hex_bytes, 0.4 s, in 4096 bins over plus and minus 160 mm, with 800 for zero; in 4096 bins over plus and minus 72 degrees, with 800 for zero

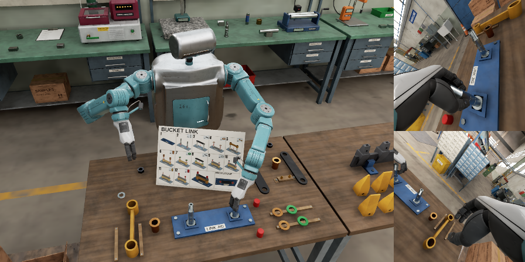R -248 778 840, 1 100 0, 28 -1 -96, 36, tips 15 21 124, 23 72 125, 7 72 125. L 187 1018 781, 0 100 -2, 52 2 85, 20, tips 15 -27 124, 24 -62 125, 5 -63 126. Base. Camera 1118, 1 62 79, 100 -2 0

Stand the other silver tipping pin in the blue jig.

8008008008008008009DA800800800800800800800800800800800800800800800961801887802804772802800790800800800800
